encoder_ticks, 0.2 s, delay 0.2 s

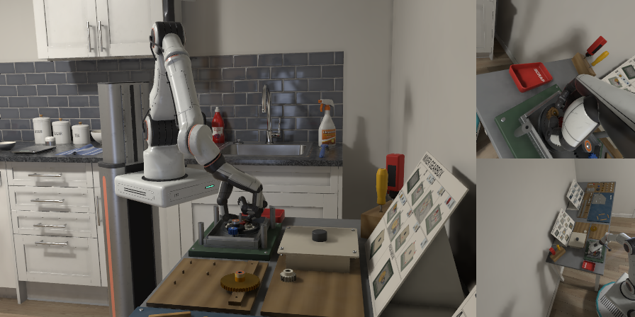R joints 27 23 119 39 56 -138, 528 -89 39, 0 0 -100, 57 82 0, 12, tips 24 43 154, 25 91 157, 9 62 105, -14 57 94, -31 56 84. Torso joints 554. Base. Camera 1460 -1108 471, -67 72 -17, 74 68 -2
2359,2305,3398,2493,2683,473,12,24,43,154,25,91,157,9,62,105,-14,57,94,-31,56,84,554,0,0,2048

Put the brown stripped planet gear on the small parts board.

2359,2304,3399,2493,2683,473,3,24,48,154,26,84,157,9,62,105,-14,57,93,-30,56,84,554,0,0,2048
